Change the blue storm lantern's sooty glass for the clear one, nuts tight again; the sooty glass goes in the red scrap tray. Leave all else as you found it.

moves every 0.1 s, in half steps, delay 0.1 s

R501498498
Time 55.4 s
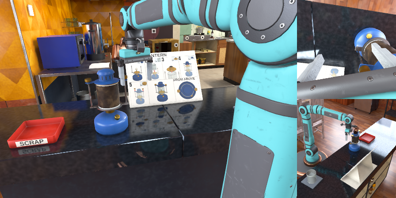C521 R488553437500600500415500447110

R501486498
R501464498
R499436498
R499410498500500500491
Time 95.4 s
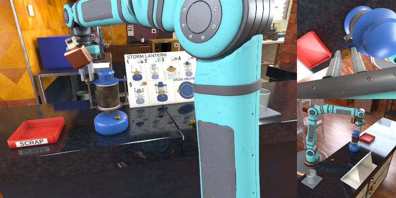C521 R440549436500600500600500509023

R502498499500404500500
R502498499500448500500
hold
hold
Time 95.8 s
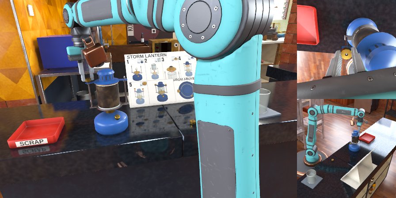C521 R440549436500600500587500550023

hold
hold
R502498499500500500511
hold
hold
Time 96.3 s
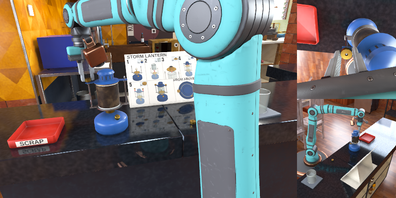C521 R440549436500600500587500550034

hold
R501496498500524500500
R501496498500566500500
R501498498500604500500
R502498499500626500500
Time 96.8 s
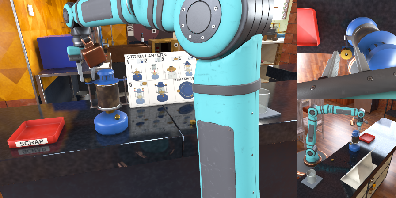C521 R440549436500600500595500531034

R502498499500632500500
R502498499500634500500
R502498499500634500500
R501498498500634500500
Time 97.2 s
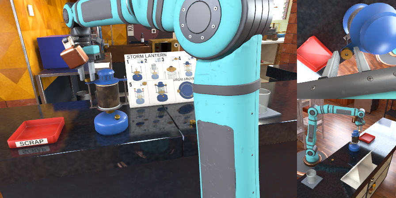C521 R440549436500600500590500457034

R502496499500634500500
R501496498500634500500
R502498499500634500500
R503498497502634499500
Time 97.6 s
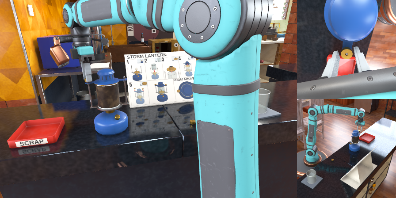C521 R440549436500600499533499406034

R504498499502634499500
R501498498502634499500
R502498499501634502500
R502498499501634502500
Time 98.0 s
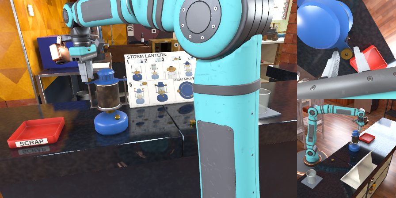C521 R440549436501600500456500410034

R502496499501634502500
R501496498500634500500
R501498498500634500500
R501498498499634498500
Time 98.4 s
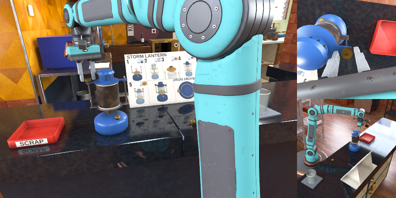C521 R440549436500600500405499467034

R502498499501634498500
R502498499502634499500
R502498499502634499500
R501498498500634500500
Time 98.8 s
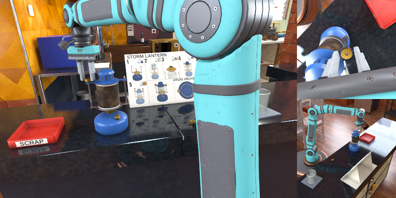C521 R440549436500600500410500544034

R501496498500632500500
R501498498500632500500
R502498499500634500500
R502498499500634500500
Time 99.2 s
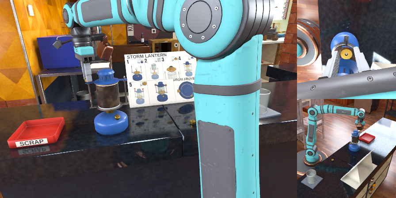C521 R440549436500600500467500594034

R502498499500612500500
R502496499500568500500
hold
hold
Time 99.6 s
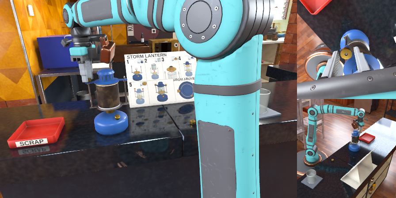C521 R440549436500600500525500597034

R501498498500500500466
R501498498500500500500
hold
hold
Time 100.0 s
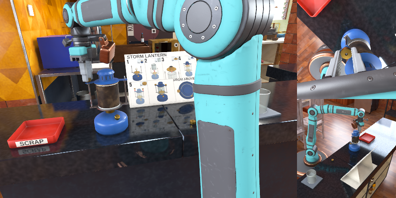C521 R440549436500600500526500597023

R502498499500476500500
R502498499500434500500
R502498499500396500500
R502498499500374500500
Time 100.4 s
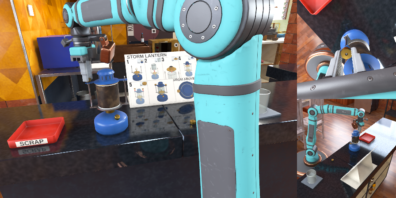C521 R440549436500600500505500600023

R502498499500368500500
R501498498500366500500
R501498498500366500500
R501498498500366500500
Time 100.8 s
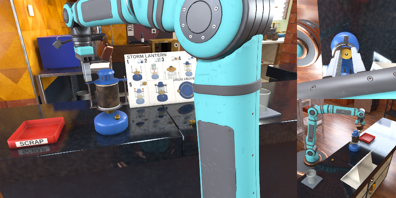C521 R440549436500600500435500576023

R501498498500366500500
R501498498500366500500
R502498499500366500500
R504498499500366500500
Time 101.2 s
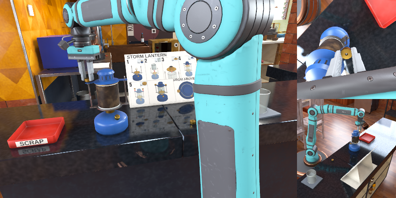C521 R440549436500600500400500507023

R504498499500366500500
R503498497500366500500
R503498497500366500500
R503498497500366500500
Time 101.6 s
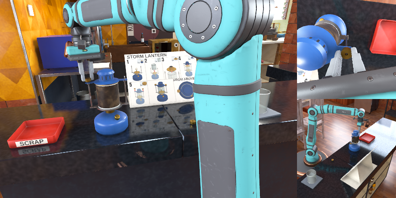C521 R440549436500600500424500435023

R502498499500366500500
R502498499500366500500
R502498499500366500500
R502498499500366500500
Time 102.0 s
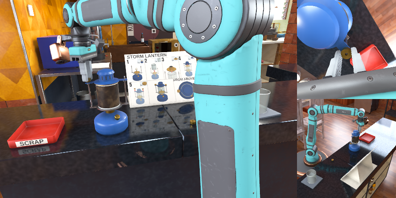C521 R440549436500600500493500400023

R502498499500366500500
R502498499500366500500
R502498499500366500500
R502498499500366500500
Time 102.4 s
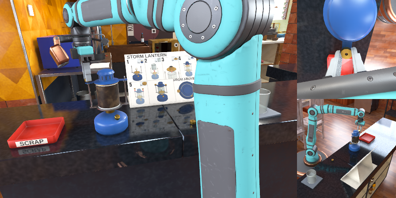C521 R440549436500600500565500424023

R502498499500366500500
R502498499500366500500
R502498499500366500500
R502498499500366500500
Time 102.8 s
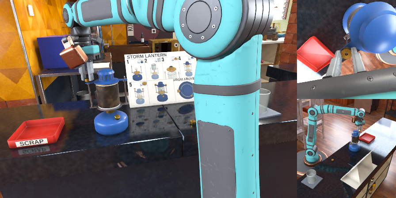C521 R440549436500600500600500493023

R502498499500390500500
R502498499500432500500
hold
hold
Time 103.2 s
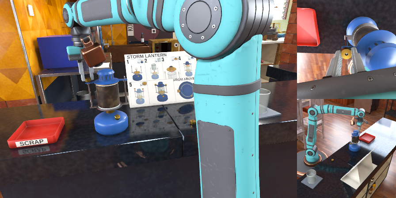C521 R440549436500600500587500549023

hold
hold
R502498499500500500511
hold
hold
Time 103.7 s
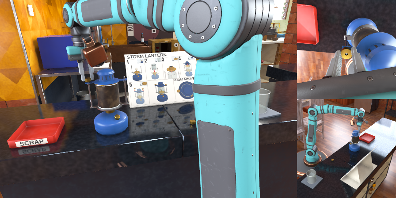C521 R440549436500600500587500550034

hold
R502498499500522500500
R502498499500564500500
R502498499500604500500
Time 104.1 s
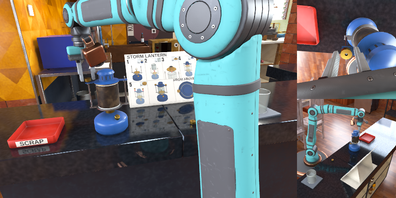C521 R440549436500600499592500539034

R502496499502626499500
R501496498502632499500
R501498498500634500500
R501498498501634502500
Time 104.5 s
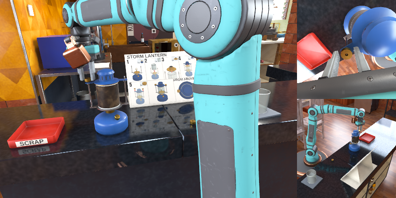C521 R440549436501600500594499466034

R502498499501634502500
R502498499500634500500
R502498499500634500500
R502498499500634500500
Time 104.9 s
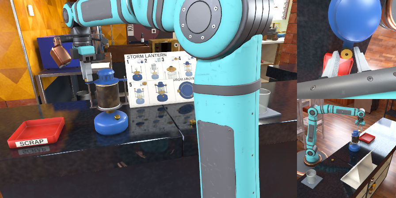C521 R440549436500600500542499409034

R502496499501634502500
R503496497501634502500
R501498498500634500500
R501498498500634500500
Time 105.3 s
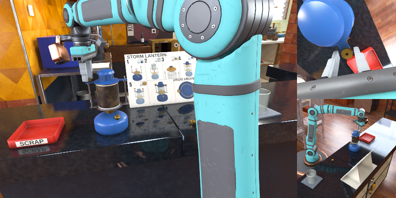C521 R440549436500600500466500406034

R502498499502634499500
R502498499502634499500
R502498499502634499500
R501498498500634500500
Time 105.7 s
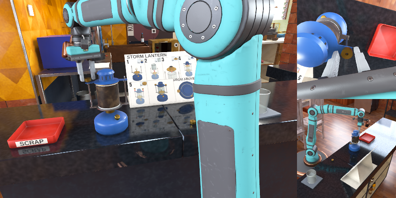C521 R440549436500600500409500458034

R501498498500634500500
R501496498500634500500
R502496499500634500500
R502498499500634500500
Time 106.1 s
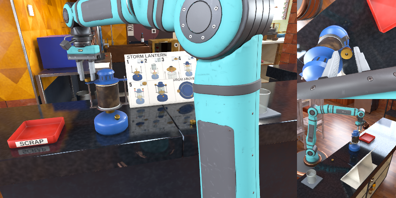C521 R440549436500600500410500544034

R502498499500634500500
R502498499500634500500
R502498499500634500500
R501498498500634500500
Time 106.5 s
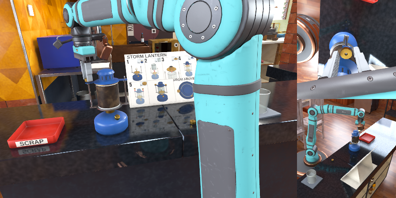C521 R440549436500600500458500591034

R501498498500634500500
R501496498500610500500
R502496499500568500500
hold
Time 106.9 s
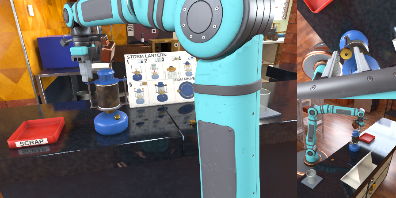C521 R440549436500600500523500597034

R502498499
R502498499500500500466
hold
hold
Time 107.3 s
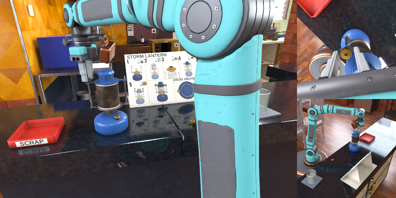C521 R440549436500600500526500597023

hold
R501498498500476500500
R501498498500436500500
R501498498500396500500
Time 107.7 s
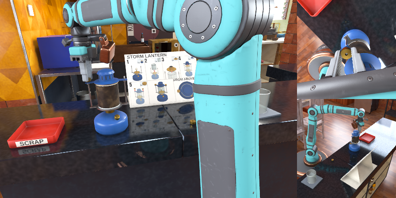C521 R440549436500600500514500599023

R502498499500374500500
R502498499500368500500
R502498499500366500500
R503498497500366500500
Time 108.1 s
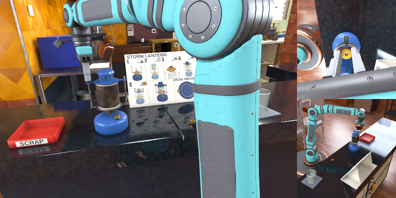C521 R440549436500600500443500582023

R503498497500366500500
R503498497500366500500
R501498498500366500500
R502498499500366500500
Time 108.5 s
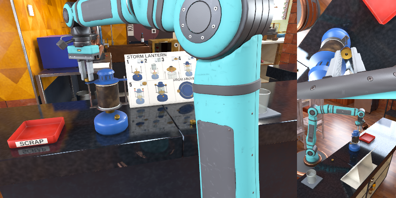C521 R440549436500600500401500517023

R502498499500366500500
R504498499500366500500
R504498499500366500500
R504498499500366500500
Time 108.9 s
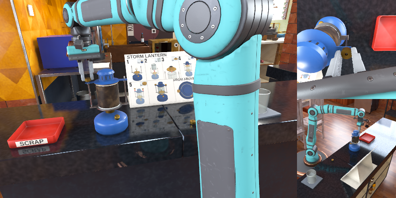C521 R440549436500600500424500435023

R504498499500366500500
R504498499500366500500
R504498499500366500500
R504498499500366500500
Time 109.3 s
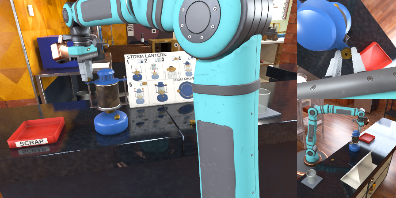C521 R440549436500600500483500401023

R504498499500366500500
R504498499500366500500
R504498499500366500500
R504498499500366500500
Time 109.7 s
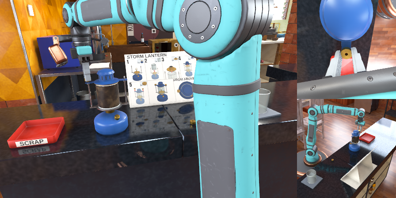C521 R440549436500600500565500424023

R504498499500366500500
R504498499500366500500
R502498499500366500500
R502498499500366500500
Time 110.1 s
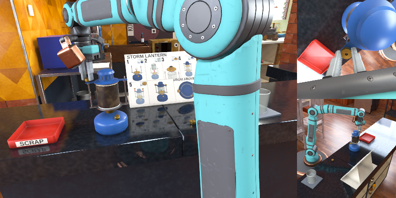C521 R440549436500600500599500483023

R502498499500366500500
R502498499500390500500
R502498499500432500500
R502498499500470500500
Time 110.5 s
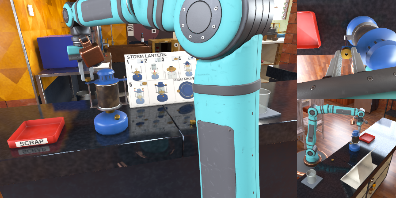C521 R440549436500600500587500549023

hold
hold
hold
R502498499500500500511
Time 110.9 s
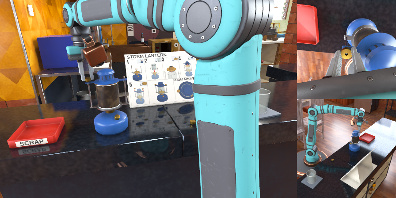C521 R440549436500600500586500550023

hold
hold
hold
R503498497500508500500
R502498499500544500500
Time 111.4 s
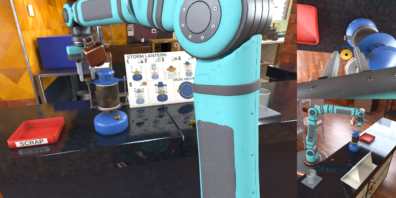C521 R440549436500600500587500550034

R502498499500586500500
R502496499500618500500
R501496498500630500500
R501496498500634500500
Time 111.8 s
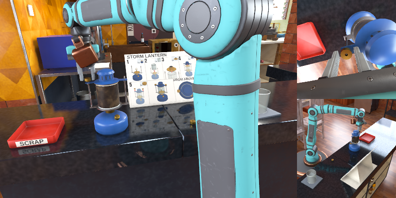C521 R440549436500600500600500494034

R502498499500634500500
R502498499500634500500
R502498499501634502500
R501498498501634502500
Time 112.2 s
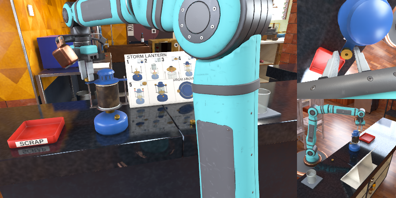C521 R440549436500600500567499425034

R502498499501634502500
R502498499500634500500
R502498499500634500500
R501498498500634500500
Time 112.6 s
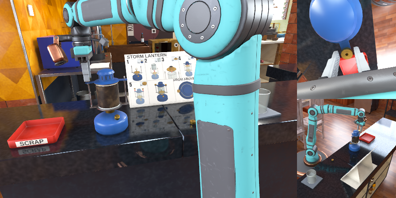C521 R440549436500600500494500400034

R501498498500634500500
R501498498502634499500
R502498499502626499500
R502496499502590499500
